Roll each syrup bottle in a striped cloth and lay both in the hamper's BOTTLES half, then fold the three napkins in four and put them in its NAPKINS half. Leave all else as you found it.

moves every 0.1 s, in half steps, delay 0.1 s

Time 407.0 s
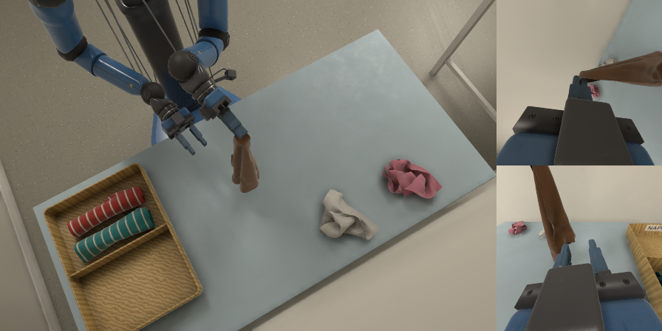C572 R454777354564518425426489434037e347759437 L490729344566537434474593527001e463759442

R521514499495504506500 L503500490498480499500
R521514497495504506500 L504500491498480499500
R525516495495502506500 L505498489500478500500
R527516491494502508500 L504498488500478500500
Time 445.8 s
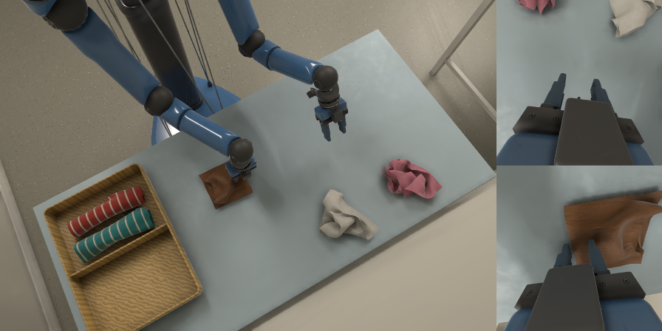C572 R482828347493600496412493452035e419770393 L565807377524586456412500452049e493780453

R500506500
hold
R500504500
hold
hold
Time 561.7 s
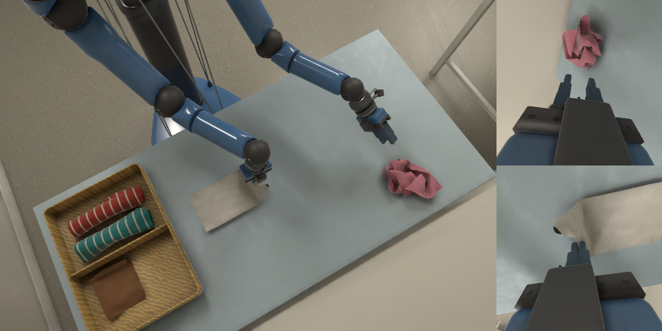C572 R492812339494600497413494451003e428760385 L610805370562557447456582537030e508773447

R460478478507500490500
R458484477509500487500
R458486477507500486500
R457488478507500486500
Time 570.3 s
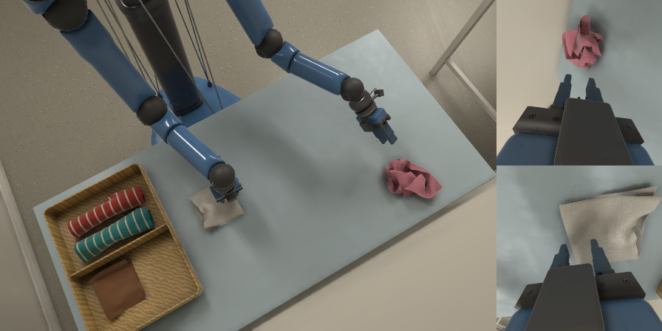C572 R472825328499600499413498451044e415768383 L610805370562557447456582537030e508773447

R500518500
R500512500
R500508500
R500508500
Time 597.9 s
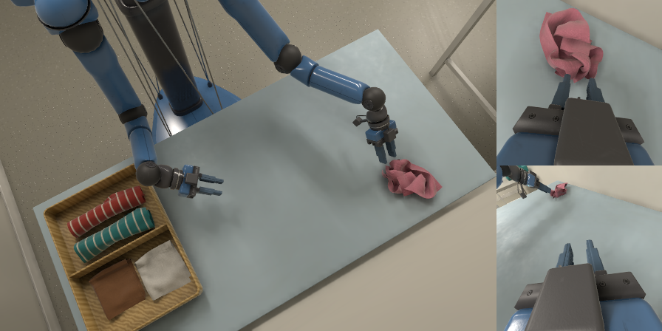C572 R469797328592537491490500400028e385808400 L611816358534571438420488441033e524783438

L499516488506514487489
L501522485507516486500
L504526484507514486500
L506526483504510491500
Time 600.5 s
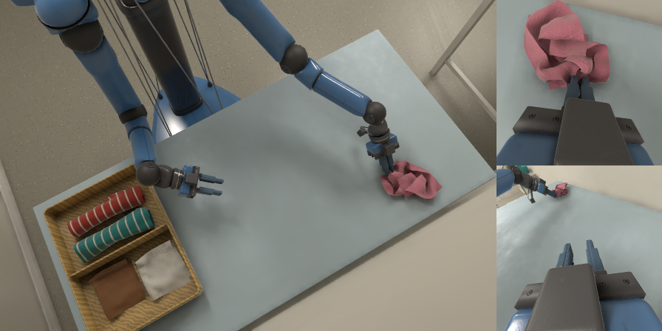C572 R469797328592537491490500400028e385808400 L613826350534570438413500451010e528775433

hold
hold
L500500500500500500495
hold
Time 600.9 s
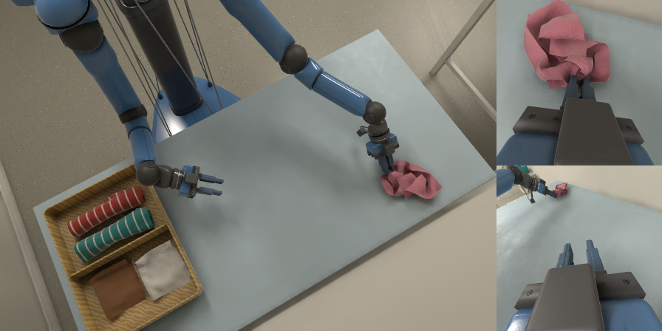C572 R469797328592537491490500400028e385808400 L613827350534570438413500451004e528775433

L500498500500500500505
L500498500500500500495
L500500500
hold
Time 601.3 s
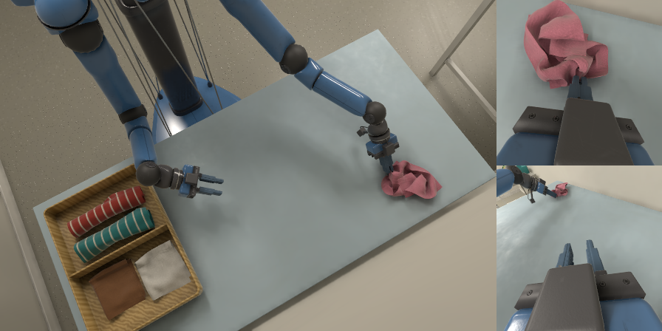C572 R469797328592537491490500400028e385808400 L613826350534570438413500452005e528775433

hold
hold
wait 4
R500496500 L500496500
R500484500e501488498 L500484500e498490499
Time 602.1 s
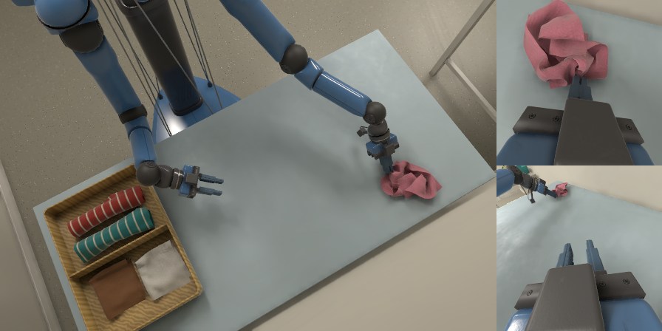C572 R469797328592537491490500400028e385808400 L613827350534570438413500452002e528775433

R500468500e500470500 L497468501e498472499
R500456500e500458500 L497454501e498458499
R499448502e502456496 L499446502e500456500
R499448502e502458496 L500446500e500458500
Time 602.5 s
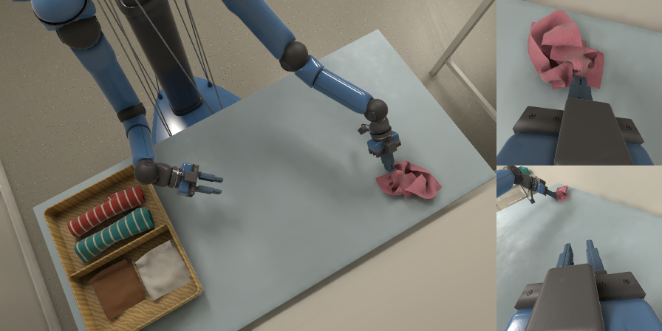C572 R469791328592537491490500400028e385802400 L613820350534570438413500452002e528770433

R500454500e501458498 L500456500e500458500
R500458500e500458500 L500458500e500458500
R500458500e500458500 L500456500e500458500
R498460499e500458500 L500458500e501458498
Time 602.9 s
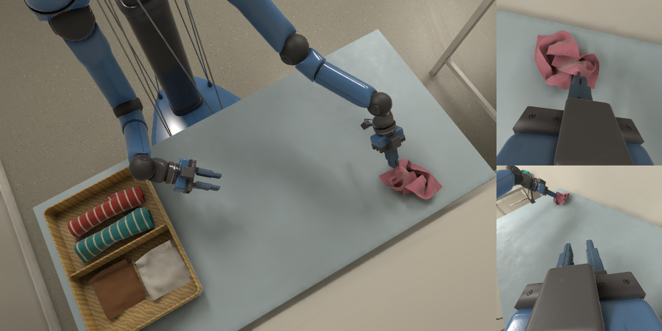C572 R469780328592537491490500400028e385793399 L613810350534570438413500452002e528761433

R498464499e499460502 L500464500e501458498
R500476500e497466505 L500476500e501462498
Le501480498
hold
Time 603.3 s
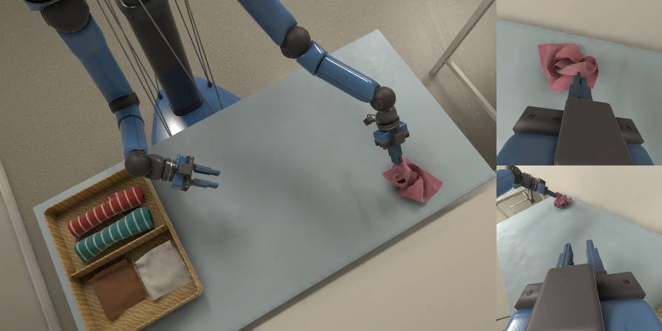C572 R469772328592537491490500400028e385783400 L613802350534570438413500452002e528751433

hold
hold
hold
R499500502 L495474502498498499500
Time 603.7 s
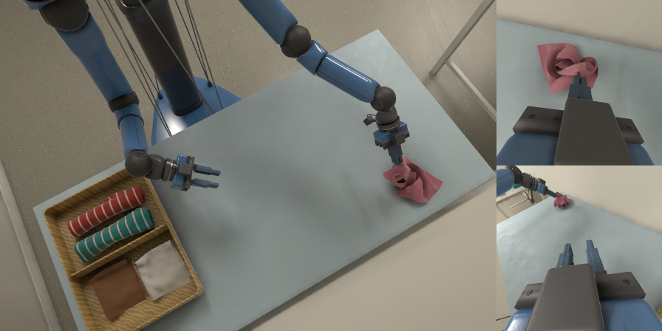C572 R469773328592537491490500400028e385784400 L613802350534570438413500452002e528751433

R499502502499500497500 L492450503496498498500
R497506501 L490428502495500497500
R497508501501498498500 L488410501493500496500
R497508501501498498500 L487398500493500496500
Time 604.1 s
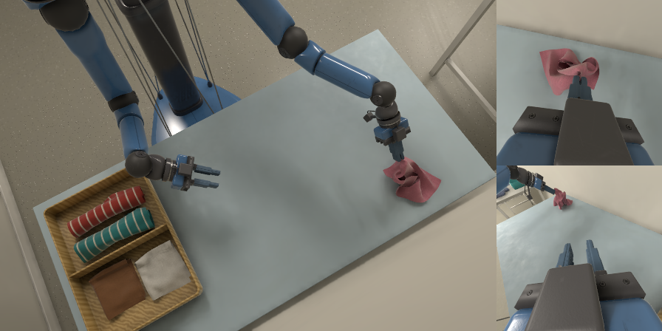C572 R469774328593536491490500400028e385784400 L612793351536569437413500451002e526755434

R497510501499498497500 L482396500493500496500
R497510501 L482400500491500496500
R499508502499500497500 L479410501491500496500
R500508500499500497500 L472424497493500496500
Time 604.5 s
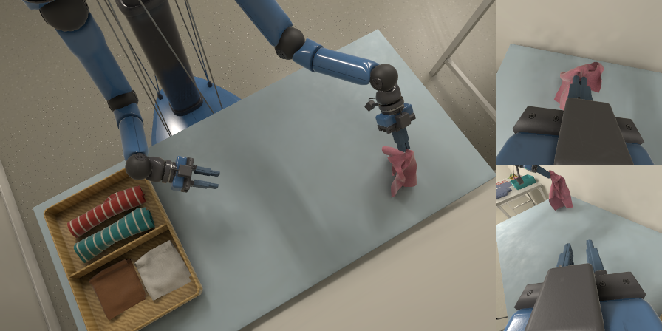C572 R469776328594534492492500400028e384784402 L608768351538563432413500450002e524757435

R498508499 L462436495493500496500
R498508499501498498500 L455442491493502496500
R497506501500498496500 L450442488493502496500
R497506501 L444442487493500496500
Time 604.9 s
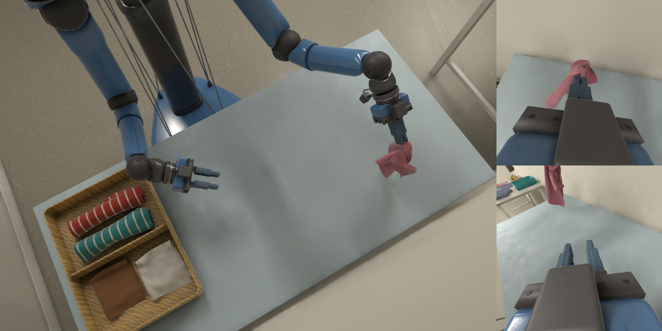C572 R469778328594533493492500400028e384784402 L601756350540559429413500451002e521759434

R499508502 L439446487493500496500
R499508502501500498500 L436448485493500496500
R499506502 L434450485493500496500
R498506499499498497500 L431456485495500497500
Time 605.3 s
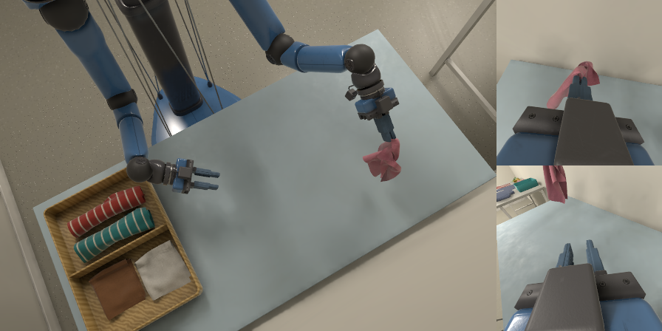C572 R468779328595531493493500400028e383785403 L588743347542553426413500451002e516761432

R498506499 L431458485495500497500
R498506499 L431460485494500495500
R499508502501500498500 L428464486494500495500
R499508502 L423470488493500496500
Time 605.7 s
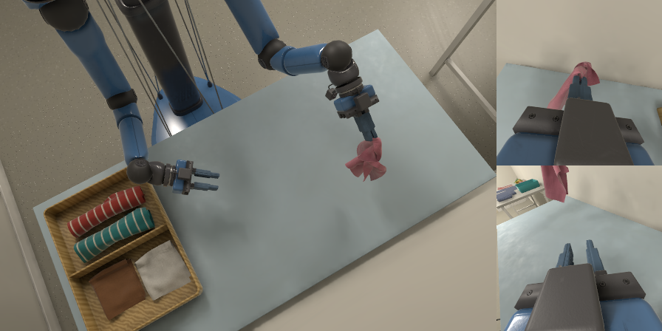C572 R468781328595530494494500400028e383785403 L570733343544548424413500450002e508764428

R499506502499498497500 L417476487495502497500
R497506501499498497500 L408478487495502497500
R498508499 L401480488495500497500
R500508500499500497500 L399480487495500497500
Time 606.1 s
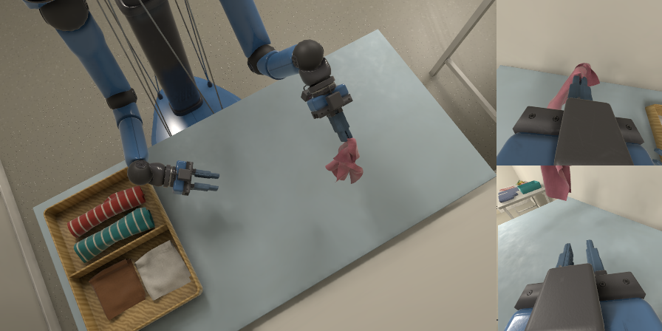C572 R468783328596528495494500400028e383785404 L554728341544544422413500451002e501766426

R499508502 L401482488495500497500
R497506501501498498500 L409484490495500497500
R497504501 L420486491
R500504500499500497500 L435490492496500498500
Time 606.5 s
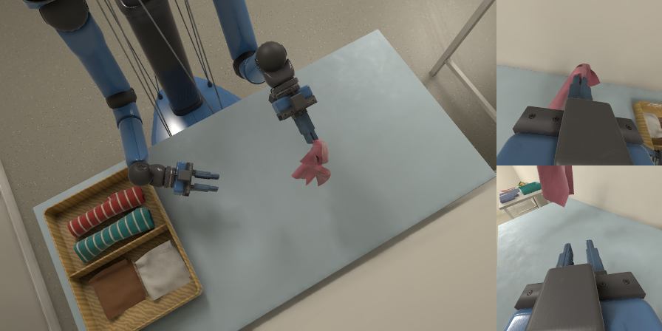C572 R468785328596527495495500400028e382785404 L532724338545540420413500451002e490769424

R500504500 L452492494496500498500
L474496498
hold
hold
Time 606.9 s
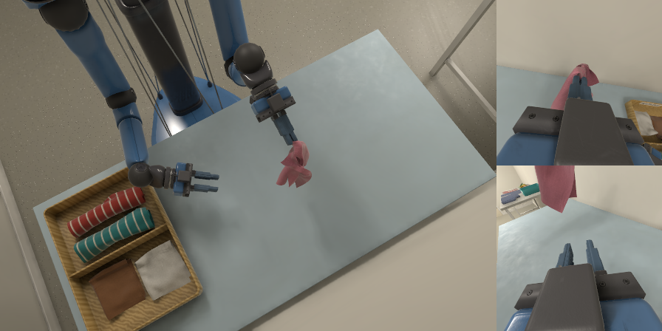C572 R467785328597525495495500400028e382785404 L521723337546538420413500450002e484769423

hold
hold
L500498500
hold
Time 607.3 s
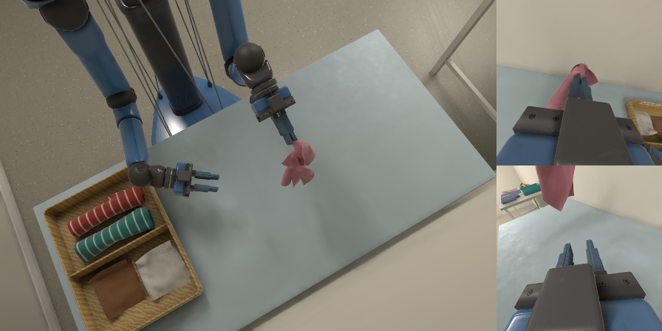C572 R468785328597526495495500400028e382785404 L522723337546538420413500451002e484769423

hold
hold
hold
hold
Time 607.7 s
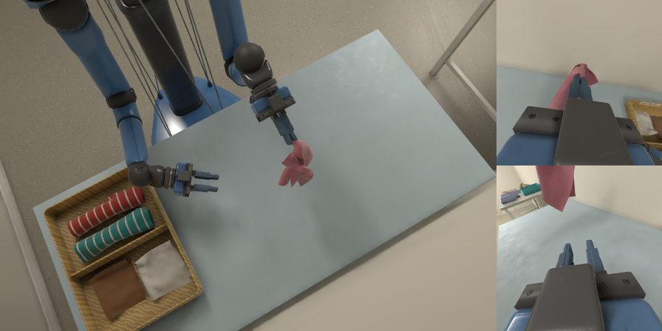C572 R468785328597526495495500400028e382785404 L522723337546538420413500451002e484769423

hold
hold
hold
hold
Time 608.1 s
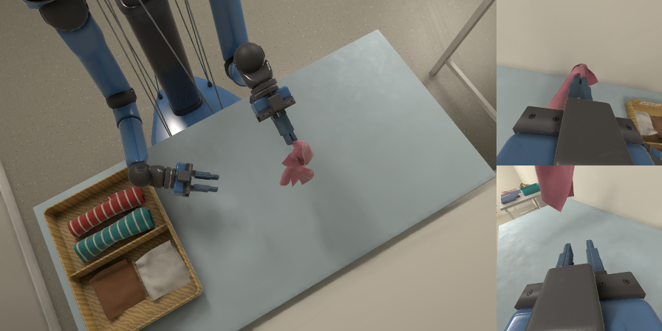C572 R468785328597526495495500400028e382785404 L522723337546538420413500451002e484769423

hold
hold
hold
hold
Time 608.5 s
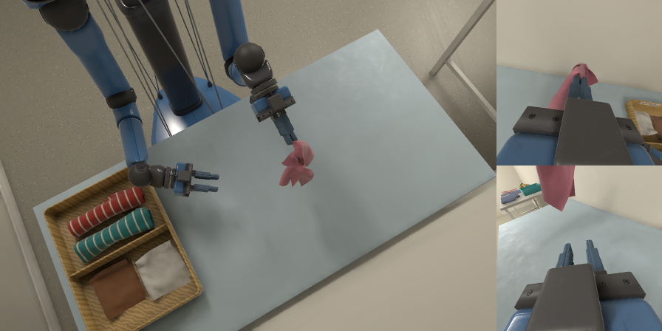C572 R468785328597526495495500400028e382785404 L522723337546538420413500451002e484769423

hold
hold
hold
hold
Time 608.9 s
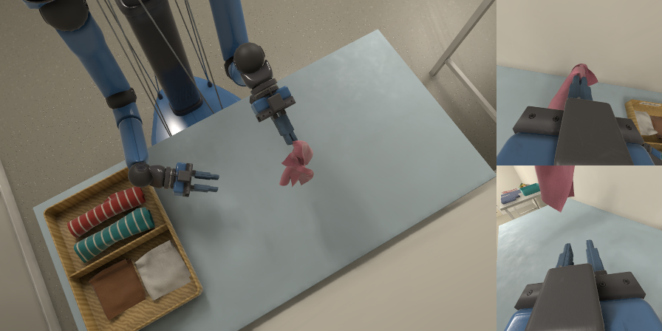C572 R468785328597526495495500400028e382785404 L522723337546538420413500451002e484769423

hold
hold
hold
hold
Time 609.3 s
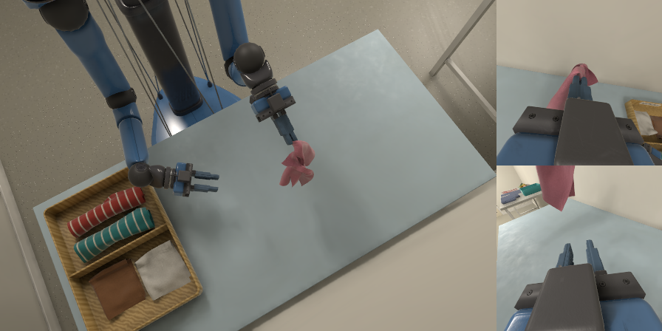C572 R468785328597526495495500400028e382785404 L522723337546538420413500451002e484769423

hold
hold
hold
hold
R501496503493500501500 L498500499500502500500
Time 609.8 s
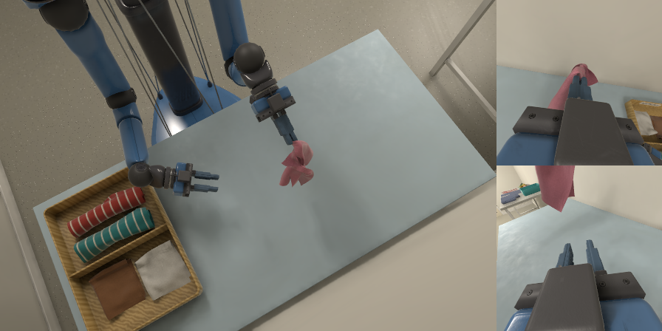C572 R468785328597526495495500400028e382785404 L522723337546538420413500451002e484769423

R501492503485502504500 L498500499500504500500
R501486503479502505500 L498500499500504500500
R503482504476502504500 L498498499498506499500
R504478504473502504500 L499500497500506500500
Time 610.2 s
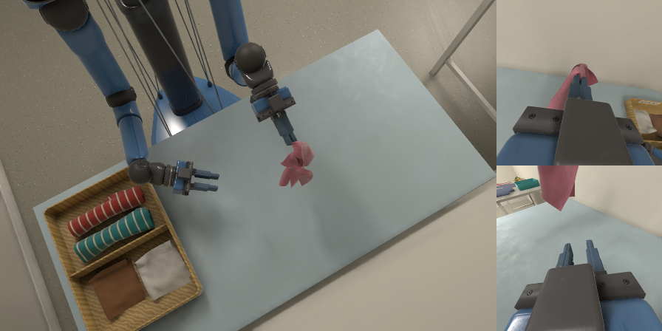C572 R468783329596527491494487401028e382785406 L521723336544538418412500453002e484770423

R503476504472504506500 L497500496500506500500
R503474504470504505500 L496500496500506500500
R504472504469502504500 L496500496500508500500
R504470506466502505500 L497500496500508500500
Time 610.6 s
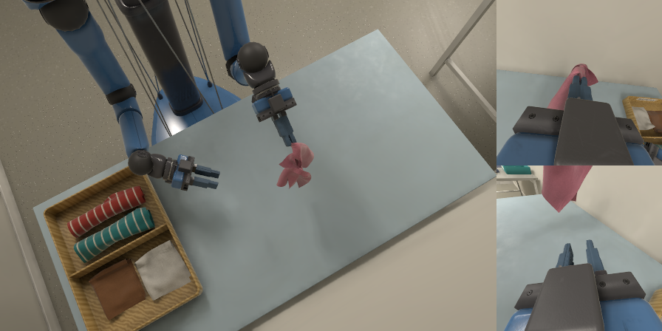C572 R469778329594528483493466406028e381786409 L521723335539538416410500457002e485770423

R504468504466504505500 L497500496500508500500
R506466505466504505500 L497500496500508500500
R505466507465504507500 L496500496500508500500
R505466507465504507500 L496500496500508500500
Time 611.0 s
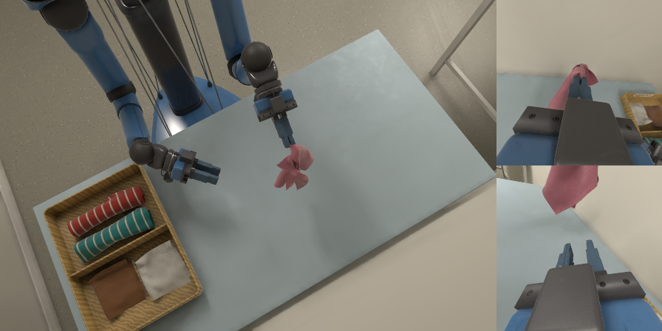C572 R470772330593527474492445417028e381786411 L520723335535538414407500462002e486769424

R506466505466504505500 L496500496500506500500
R506468505466504505500 L495500497500506500500
R506468505466504505500 L496500498500506500500
R508468506468504506500 L497500496500508500500
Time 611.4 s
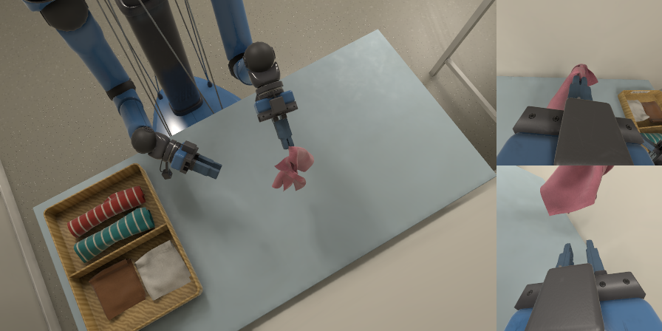C572 R471764332590522464494423437028e380786414 L519723334530538412405500468002e488769424

R509470504468504506497 L497500496500506500500
R512472504469504504500 L498500499500504500500
R513474502470502505500 L498500499500504500500
R516474499470502505500 L496500498500504500500
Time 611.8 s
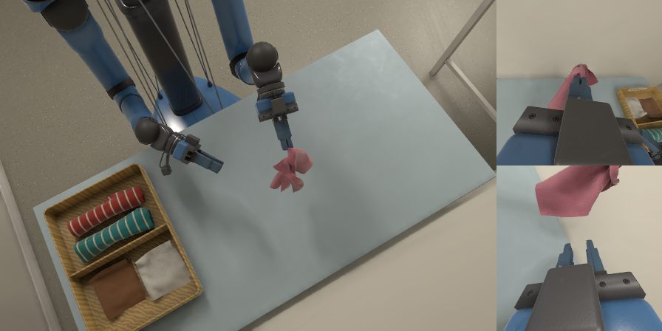C572 R473758333588516456496409458028e380786415 L519724333526538411404500471002e488769424

R519474498470504505500 L497500496498504499500
R521474499470504505500 L499500497498504499500
R521474499470504505500 L498500499500504500500
R521476499470504505500 L498500499500504500500
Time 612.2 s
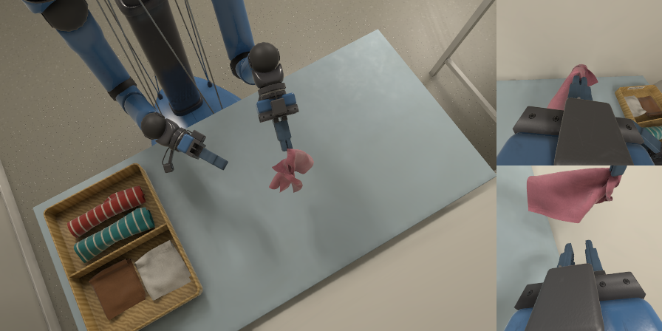C572 R477752332587510452499403477025e382786414 L518724332524537410403500474002e489769424

R523474498470502505500 L498500499500504500500
R526474497473502504500 L498500499500504500500
R526476497473504504500
R526476497470504505500 L499500497500502500500
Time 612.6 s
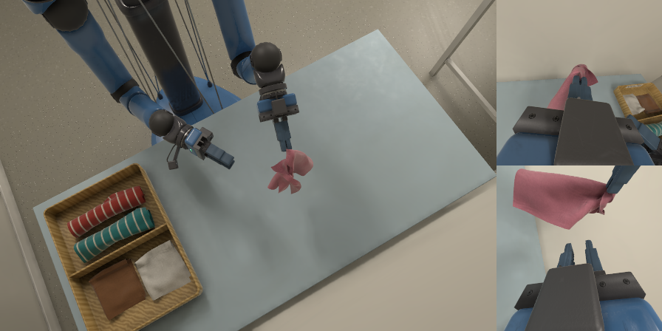C572 R482747332586503448502400499025e384786412 L518724332522538410403500477002e489769425

R527474496470502505500 L498500499500504500500
R527474496473502504500 L498498499
R527474496473504504500 L498498499500502500500
R529476497472504506500 L498500499500502500500
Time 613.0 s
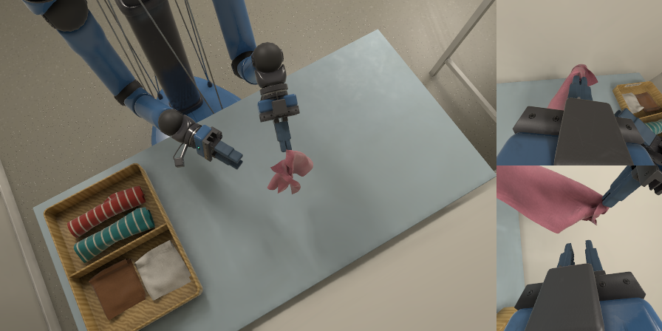C572 R488742331584494447506402520025e388785409 L518724332520538409402500479002e490769425

R530476497473502504500 L498500499500502500500
R535472493473502504500
R540472491475502505500
R541476489478502504500
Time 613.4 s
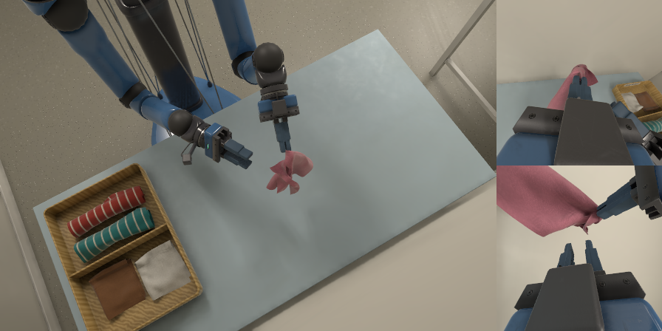C572 R495736330584486447511409540025e393784406 L517724331519538409402500480002e490769424

R534480490483502503500
R518488496490502502500
hold
hold
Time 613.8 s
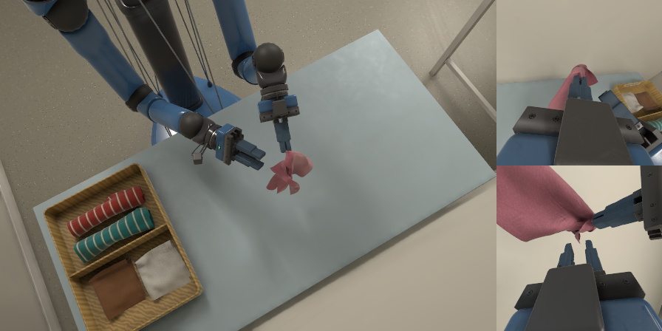C572 R503732328583482447514415551025e399782402 L518724331519538409402500480002e490769424

hold
R500500500
hold
hold
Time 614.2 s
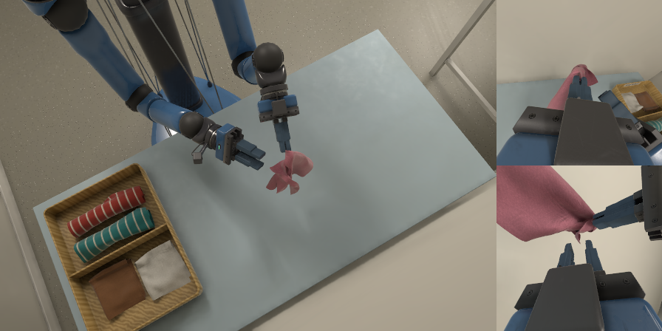C572 R502732328583482447514415551025e399782402 L517724331519538409402500480002e490769424

hold
hold
hold
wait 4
R506498496
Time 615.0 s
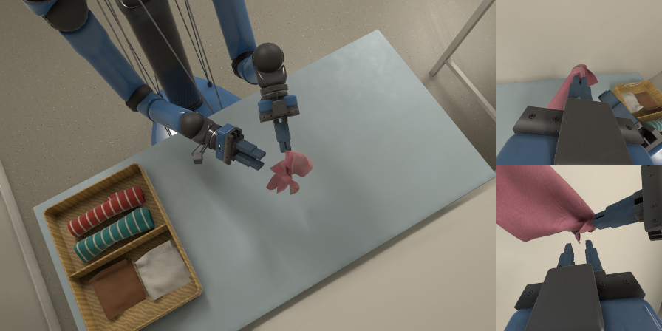C572 R502732328583482447514415551025e399782402 L517724331519538409402500480002e490769424

R513496491
R522494487
R528494485
R529492483
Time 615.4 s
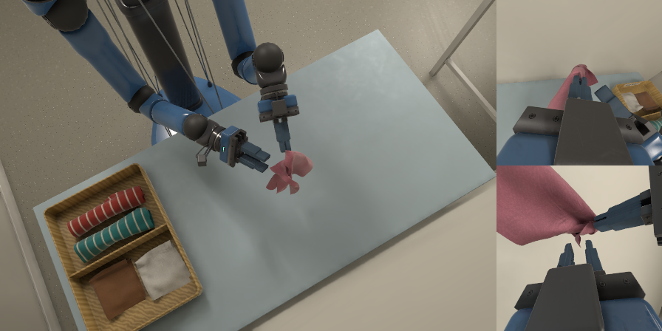C572 R506731326583482447514415551025e402780401 L517724331519538409402500480002e490769424

R529494483
R522494487
R516494490
R509496496
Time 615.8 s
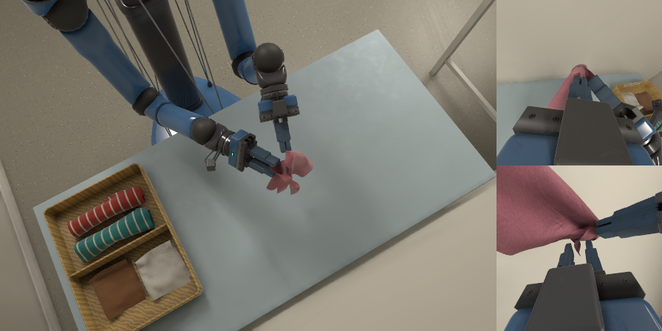C572 R512730322583482447514415551025e407777396 L517724331519538409402500480002e490769424

hold
hold
R499500502500500500493
hold
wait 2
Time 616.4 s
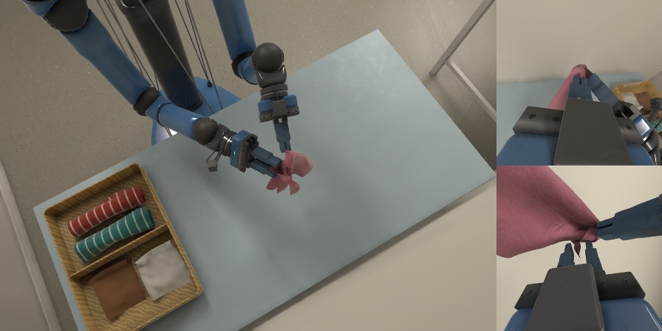C572 R513730322583482447514415551020e408777396 L517724331519538409402500480002e490769424

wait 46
R500498500500500500491
R500498500500500500491
R500500500500500500491
hold
R499500502500500500504
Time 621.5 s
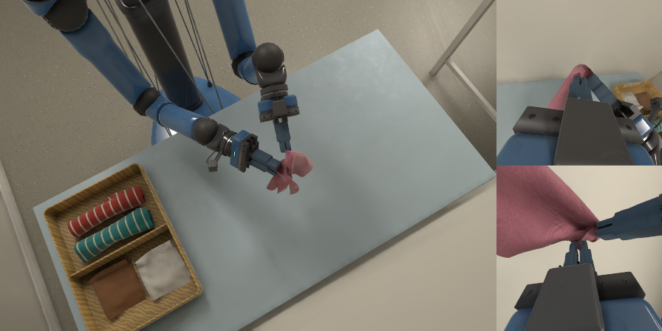C572 R513730322583482447514415551009e408777396 L517724331519538409402500480002e490769424

R499498502500500500497
hold
hold
R500500500500500500497
